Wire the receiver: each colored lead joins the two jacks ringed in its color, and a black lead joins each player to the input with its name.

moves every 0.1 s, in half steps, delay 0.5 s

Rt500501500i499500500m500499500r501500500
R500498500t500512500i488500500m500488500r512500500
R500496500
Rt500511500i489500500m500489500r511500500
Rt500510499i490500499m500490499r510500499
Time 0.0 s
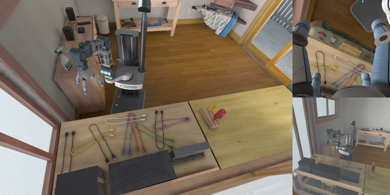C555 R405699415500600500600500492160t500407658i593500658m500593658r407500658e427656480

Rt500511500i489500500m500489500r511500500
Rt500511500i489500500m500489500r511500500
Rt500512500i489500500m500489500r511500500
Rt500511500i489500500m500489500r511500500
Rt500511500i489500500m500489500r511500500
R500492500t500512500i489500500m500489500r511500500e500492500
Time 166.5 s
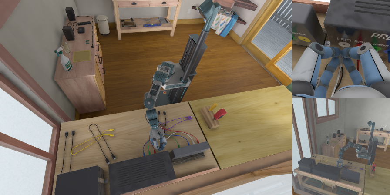C555 R540749311528567431417552517014t500485655i512500654m500518657r481500657e537682420

R502500494
R502500494
R502500494
R499498494
hold
R501500498
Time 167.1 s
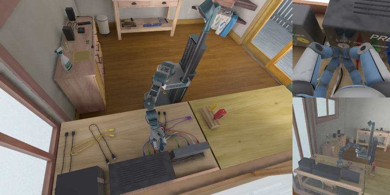C555 R540750310528567431417553517014t500485655i512500654m500518657r481500657e537684420

hold
hold
hold
R500498497t500505497i492500496m500486493r514500493
R501498496t500513493i481500488m500475485r526500485
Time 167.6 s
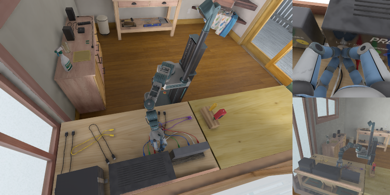C555 R540749309528567431417552517014t500485655i512500654m500518657r481500657e537685419

R500500493t500518489i474500481m500467477r534500477
R503500490t500513492i480500486m500470480r530500480
R507500488t500506496i490500493m500479488r521500488
R508502489t500501500i498500499m500487494r513500494
R510502487t500495503i507500503m500496499r504500499
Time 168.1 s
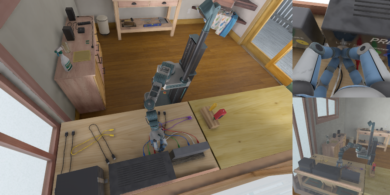C555 R540749309528567431417552517011t500487654i510500653m500518657r482500656e537685419

R510502487t500493503i509500504m500498499r502500499
R508502489
R509502492t500501499i499500499m500491496r509500496
Rt500510495i485500491m500478488r523500488
R509502492t500518489i474500481m500467477r534500477
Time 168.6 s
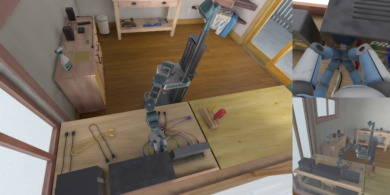C555 R540750307527567431417552518010t500488654i508500652m500517656r483500656e537688418

Rm500467477
Ri479500485m500468478
Rm500469479
Rt500514491
hold
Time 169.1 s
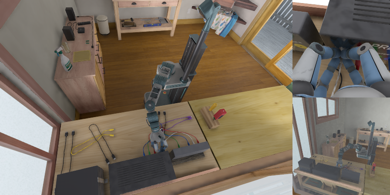C555 R541750306527567431417552518008t500489653i507500651m500516656r484500656e537689417

hold
Rt500511494i484500490m500474484r527500483
Rt500505497i492500495m500481489r519500489
Rt500499501i501500500m500490495r511500495
Rt500493503i509500504m500498500r502500500
Rt500493503i509500504m500499500r502500500
Rt500496502i506500503m500496499r504500499
Rt500506497i490500494m500482491r518500490
Ri489500494m500481490r519500489
R505502496t500500499i498500498m500490494r510500494
R503500500t500489503i512500504m500504500r496500500
R501500498t500485504i518500506m500510502r490500502
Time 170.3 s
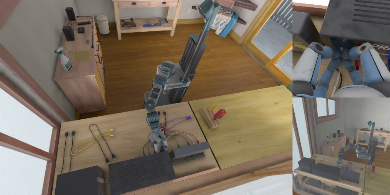C555 R541749306527567431417552518013t500486654i512500653m500518656r482500657e538689417

R500498507498504499500t500486504i516500505m500510502r489500502
R495498524500516500500t500486504i516500505m500510502r490500502
R495494539500526500500t500490504i514500505m500505501r494500501
R491484551500522500500t500496502i508500503m500501500r499500500
R487470553497512500500t500502500i501500501r501500500
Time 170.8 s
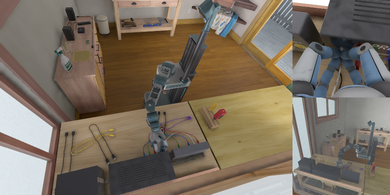C555 R541749306527567431417552518015t500485654i512500653m500518656r482500656e537689417

R484464551496506499500i498500500
R488462546t500503499i497500499m500499500
R494474531498500499500
R499490512
R503500500
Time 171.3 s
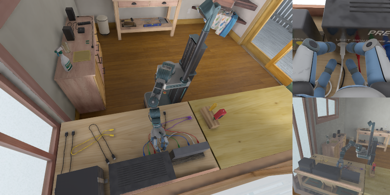C555 R540748313519566427420553528039t500470659i529500658m500528658r472500658e542674423

hold
hold
R503500515500490500500t500499500i501500500m500501500r499500500
R509502532502480501500
R511502548502472501500
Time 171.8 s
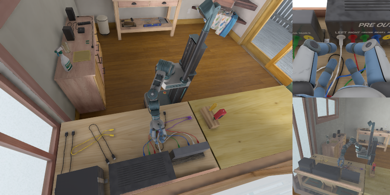C555 R537741323517564425421554529035t500473658i527500658m500527658r473500658e541665431

R516504555500466500500
R516504558501462498500
R515506559503462500500
R518504559503462500500
R519504557500464500500
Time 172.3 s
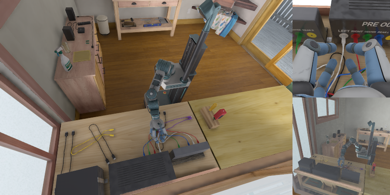C555 R538741326523564427418554522036t500472658i528500658m500527658r472500658e538664433

R515504547500470500500
R511504536503476500500
R507502520503486500500
hold
hold
